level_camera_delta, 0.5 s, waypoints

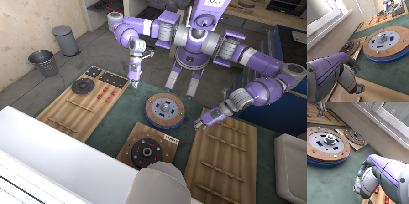R -49 658 599, 0 100 2, -15 2 -99, 0, tips 18 35 106, 19 56 107, 6 44 66, -10 41 59. L 295 657 351, 0 100 0, 93 0 36, 43, tips 14 -18 124, 23 -75 126, 6 -76 126, -10 -40 66. Base. Camera 730, 6 80 59, 100 -7 0

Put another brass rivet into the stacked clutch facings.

R604500449500514500501t500502499i501497498m500500500r500500500 L500499501501500500501t500500500i500499500m500500500r500500500 B500500500
